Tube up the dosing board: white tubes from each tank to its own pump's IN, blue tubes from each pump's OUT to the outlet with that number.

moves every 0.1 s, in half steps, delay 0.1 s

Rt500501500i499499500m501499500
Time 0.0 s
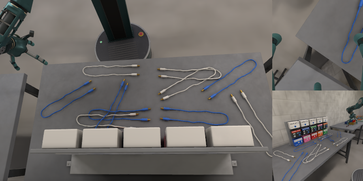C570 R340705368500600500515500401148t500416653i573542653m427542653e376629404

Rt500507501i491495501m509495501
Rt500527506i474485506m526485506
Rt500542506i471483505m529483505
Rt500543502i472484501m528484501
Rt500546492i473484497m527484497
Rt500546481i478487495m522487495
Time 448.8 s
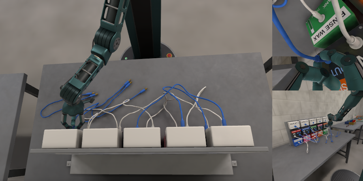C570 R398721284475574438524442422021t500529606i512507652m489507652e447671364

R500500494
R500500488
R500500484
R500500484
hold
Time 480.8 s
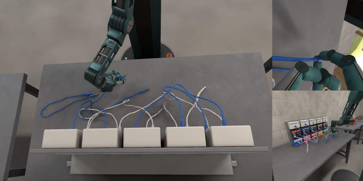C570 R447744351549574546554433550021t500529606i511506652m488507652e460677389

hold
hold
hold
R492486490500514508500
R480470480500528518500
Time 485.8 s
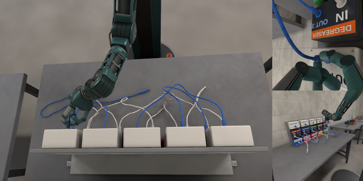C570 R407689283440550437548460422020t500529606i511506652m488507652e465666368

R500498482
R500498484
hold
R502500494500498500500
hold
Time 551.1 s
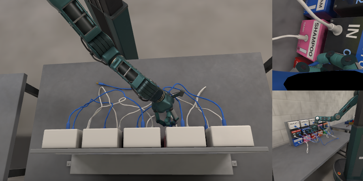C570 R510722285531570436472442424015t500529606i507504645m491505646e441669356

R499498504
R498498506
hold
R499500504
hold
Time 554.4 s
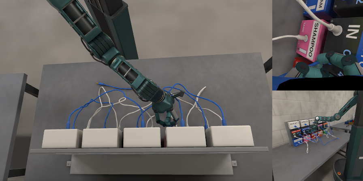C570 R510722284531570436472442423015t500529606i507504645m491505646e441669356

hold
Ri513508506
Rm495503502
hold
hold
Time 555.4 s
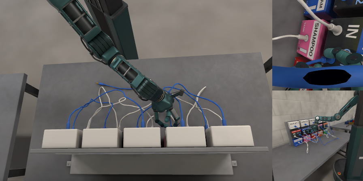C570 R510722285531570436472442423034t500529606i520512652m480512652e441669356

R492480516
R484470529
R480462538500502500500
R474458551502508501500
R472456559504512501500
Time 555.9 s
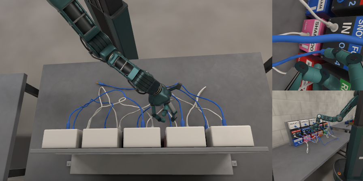C570 R506715291531570436471442424034t500529606i520512652m480512652e438674360

R467456570506518502500
R463458579508522502500
R454466589510532503500
R442474594512540503500
R430492595517550505500
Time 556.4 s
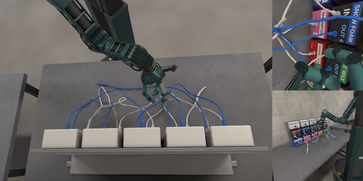C570 R494704314514575436454447429034t500529606i520512652m480512652e432683374

R420508591522558504500
R415526581523566506500
R411540572522568510500
R411550562522568512500
R411556555523568514500
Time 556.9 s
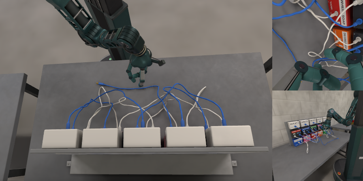C570 R471711335477586454423455455034t500529606i520512652m480512652e423688384

R414558552520566518500
R416558546520564520500
R421556541517562521500
R429550535513556520500
R440542532509548519500
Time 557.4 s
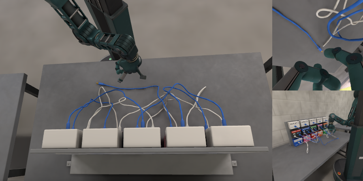C570 R451724346448584487416447490034t500529606i520512652m480512652e416690387

R448536526508540517500
R460528520505532512500
R469522515504524509500
R483512508
hold
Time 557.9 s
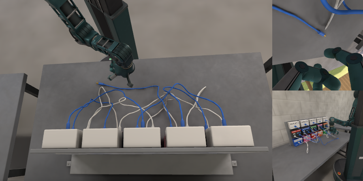C570 R439732353438578509423437511034t500529606i520512652m480512652e412691389

R500500500500500500500
hold
R498500499498500499500
R482508499495502497500
R463518501490504491500
R439530496490510491500
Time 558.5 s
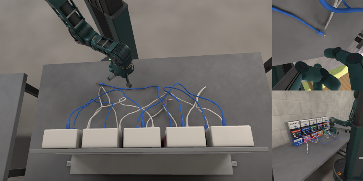C570 R437733353439579508422438513034t500529606i520512652m480512652e407692393

R428538489493516494500
R434544485501514502500
R450544485506510508500
R467536485510504509500
R478526490509502506500
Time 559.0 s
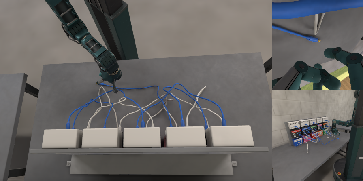C570 R422744350440579514424439522034t500529606i520512652m480512652e401693397

R489512495
R494504498
R498500499500500500500
hold
R499502502
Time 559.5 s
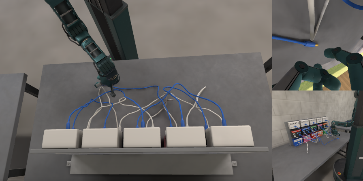C570 R419746349439577517425437520034t500529606i520512652m480512652e402693396

R489512503501500502500
R473524507500500506500
R464530509500500506500
R466532510500500506500
R480538505
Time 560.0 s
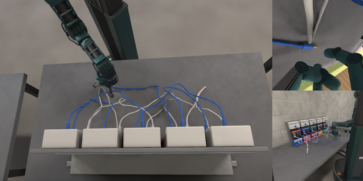C570 R414751350436575517428434520034t500529606i520512652m480512652e400693398

R498542501
R511534497
R518524496
R522514495
R522508495
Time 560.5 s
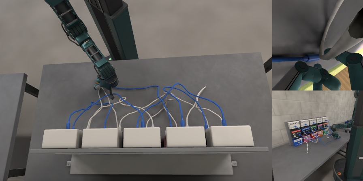C570 R414759350435574517429433520034t500529606i520512652m480512652e401693397

R522504495502498501500
R519504497
R511502499
hold
R500500500
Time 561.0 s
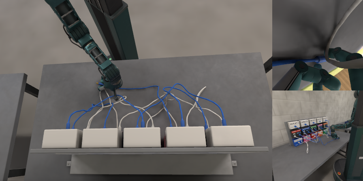C570 R419760349435574518428433520034t500529606i520512652m480512652e404692393

hold
Ri492495500m509495500
Ri482490494m518490494
Ri481489493m519489493
Ri481489490m520488489
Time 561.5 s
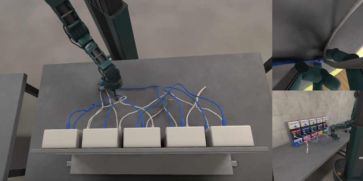C570 R419760349435574518428433520022t500529606i512507651m487507652e404692393

Ri480488489m521488487
Ri480488488m522488486
hold
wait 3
R499500502
R499488502e500486500
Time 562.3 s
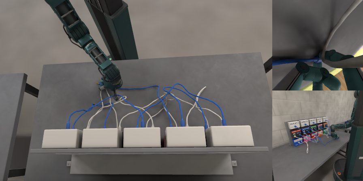C570 R419759349435574518429433520021t500529606i511506652m488507652e404692393

R500470500e500468500
R502454501e500456500
R502444501e499456502
R500448500e499458502
R498458499e500458500
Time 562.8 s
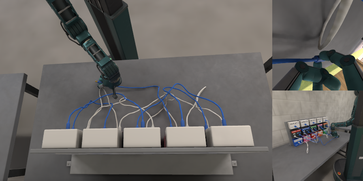C570 R419749349435574517428433519020t500529606i511506652m488507652e404683394

R498460499e500458500
R500460500e500458500
R500460500e500458500
R500468500e501456498
R500480500e502468499
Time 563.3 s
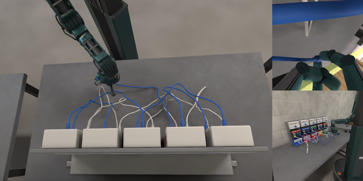C570 R419740349435574517429433519021t500529606i511506652m488507652e404674394

hold
hold
hold
hold
hold
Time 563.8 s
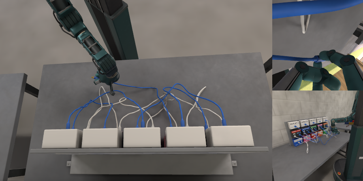C570 R419737349435574517429433519020t500529606i511506652m488507652e404670393

R500500500
R503492497502496494500
R507480489506486485500
R511466482509474473500
R515454475510464463500
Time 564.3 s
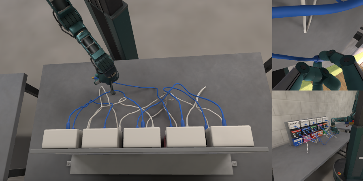C570 R421734347441580514421440510021t500529606i511506652m488507652e403670394

R518448472505456456500
R518444470500452454500
R516444469493448455500
R515446467488448458500
R515448467482448458500
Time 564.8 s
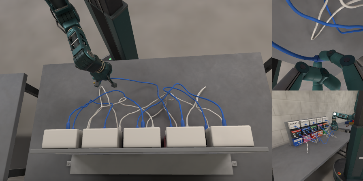C570 R426722340471596496407471476020t500529606i511506652m488507652e400670397

R515448465476448458500
R516450463471450459500
R515450458466452462500
R514452454460456463500
R511454449456460464500
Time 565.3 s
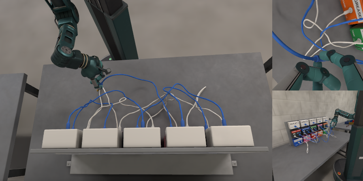C570 R431708329514594468420492440021t500529606i511506652m488507652e400670400

R510456445454462463500
R512458439453464465500
R512460431451468465500
R514462423449474464500
R513466419451478466500
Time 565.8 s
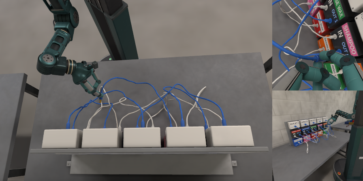C570 R436695311558559444440484422020t500529606i511506652m488507652e399670394

R515470419458484472500
R516478424468490481500
R519484428478494488500
R522488442489496493500
R520492454
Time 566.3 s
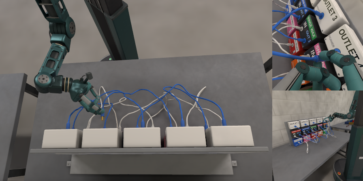C570 R440690293571534438444474421021t500529606i511506652m488507652e398669382

R516494471
R507496487
hold
hold
R500500500
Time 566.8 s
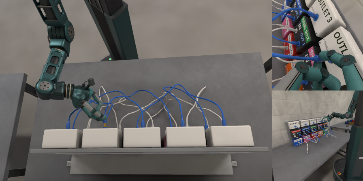C570 R443688288571533438444474421020t500529606i511506652m488507652e398667375

hold
hold
hold
hold
R497500495502500501500
R497500489504502499500
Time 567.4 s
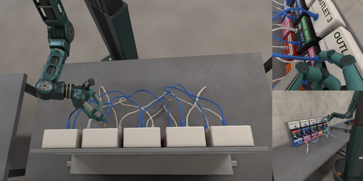C570 R443689287571533438444474421021t500529606i511506652m488507652e398667375

R499500487504502499500
R501500490
R501500490
R501500490
R500500492
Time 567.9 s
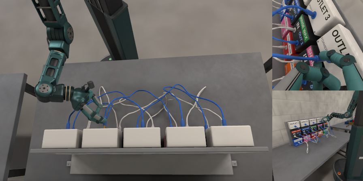C570 R442689285571534438443476421020t500529606i511506652m488507652e397666372

R500500492
hold
R499500498
hold
hold
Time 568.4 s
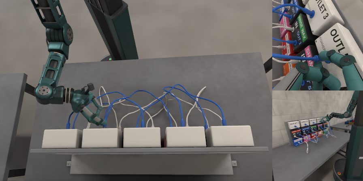C570 R442689283571534438443476421021t500529606i511506652m488507652e397666371

hold
R500500494
R499500487
R500500484
R500500484
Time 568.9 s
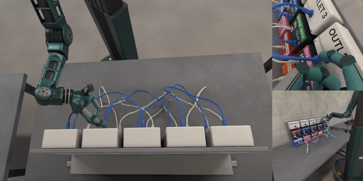C570 R442689281571534438443476421020t500529606i511506652m488507652e397665368

hold
hold
hold
Ri498499497m503498497
Ri512507499m488507499
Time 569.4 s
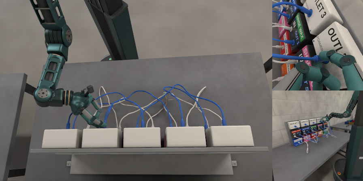C570 R442689281571534439443476421020t500529606i511506652m488507652e397665368

Ri512507498m488507498
Ri512507498m488507498
Ri505503501m495503501
Ri500500502m501500502
Ri498499503m503498503
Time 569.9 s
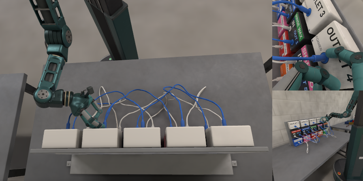C570 R442689280571534438443476421040t500529606i524514650m476514650e397664367

R500500500i497498501
hold
Ri499499500
hold
hold
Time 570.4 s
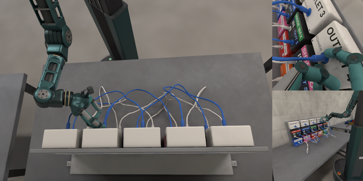C570 R442689280571534438443476421035t500529606i521512652m479512653e397664367

hold
hold
hold
hold
hold
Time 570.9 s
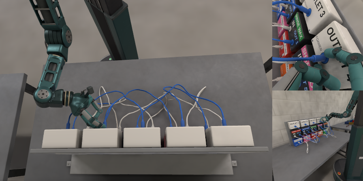C570 R442689280571534438443476421035t500529606i521512652m479512653e397664367

hold
hold
hold
hold
hold
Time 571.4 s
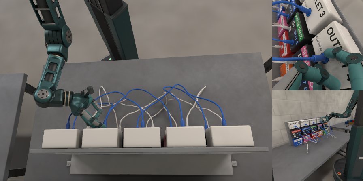C570 R442689280571534438443476421035t500529606i521512652m479512653e397664367

hold
R501502511
R505502522
R506504531
R507502529
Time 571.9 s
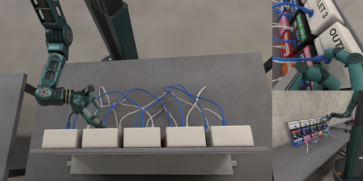C570 R443689283571535438443476421035t500529606i521512652m479512653e398666371

R504502518
hold
hold
hold
hold
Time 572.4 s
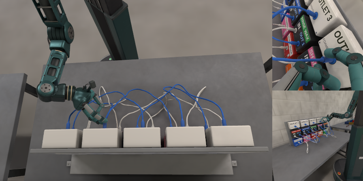C570 R444690285571534438443476421035t500529606i521512652m479512653e398667373

Ri492495501m509495500
Ri479488490m522487489
Ri476486486m524486486
Ri479488485m521488485
Ri478487482m518490485
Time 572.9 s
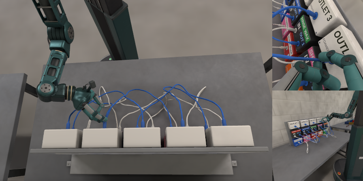C570 R444689286571534438443476421017t500529606i509505649m491505648e398667373

hold
hold
hold
hold
hold
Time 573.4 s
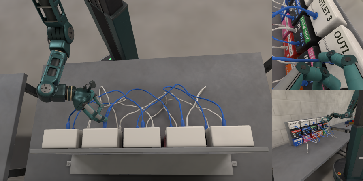C570 R444689286571534439443476421017t500529606i509505648m492505648e398666373

hold
R498500501
hold
hold
R498500499
hold
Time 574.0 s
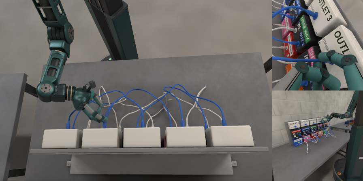C570 R444689286571534439443476421016t500529606i509505648m492505648e398667373

hold
R498500491
R499500481
R498500475
R497500472
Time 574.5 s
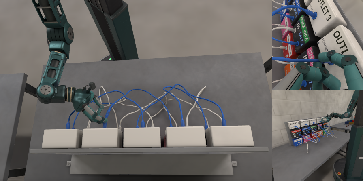C570 R444689284572534439444476421016t500529606i509505648m492505647e398666371

R498500462m521488482
R497500456
R495500455
hold
R495500457
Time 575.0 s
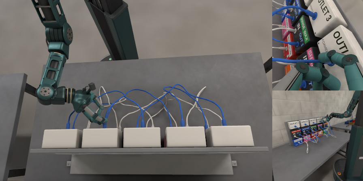C570 R444689284572535440445477420016t500529606i509505646m492505646e398665368

hold
R494500459
R494500469
R494500482
R494500492
R493500502
R494500507
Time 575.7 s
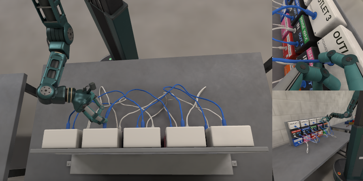C570 R444689284571534439444476421016t500529606i509505647m492505646e398666371

R494500507
R494500507
R494500507
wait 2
Ri508505498m488507506
Ri511506498
Ri511507498
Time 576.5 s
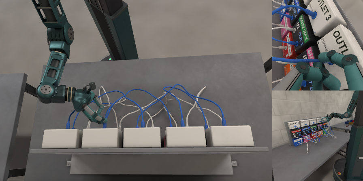C570 R444689284571534438443476421020t500529606i511506646m488507649e398666372

Ri512507503
Ri505503506
Ri500500505
Ri497498504
hold
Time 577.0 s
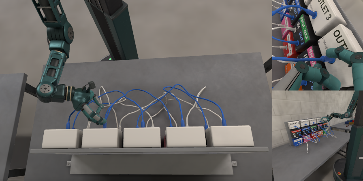C570 R443690285571534438443476421036t500529606i522513651m480512652e398666372

hold
hold
hold
hold
R502500501
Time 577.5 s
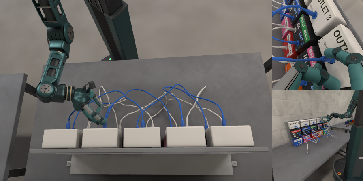C570 R443689285571534438443476421034t500529606i520512652m480512652e398666372

R502500501
hold
hold
R481490518
R461480539499500502500
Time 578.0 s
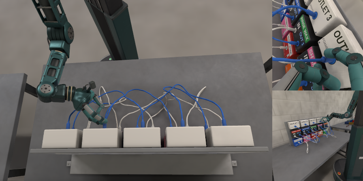C570 R442689286571534438443476421034t500529606i520512652m480512652e398667374

R454474566497500503500
R461476587493500502500
R486490602496498501500
R507506601499496502500
R512510565
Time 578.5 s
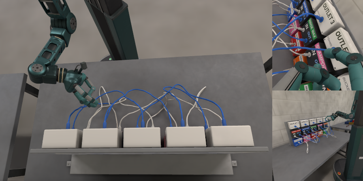C570 R435685305570534438444473422034t500529606i520512652m480512652e398670389

R506504524
hold
hold
hold
hold
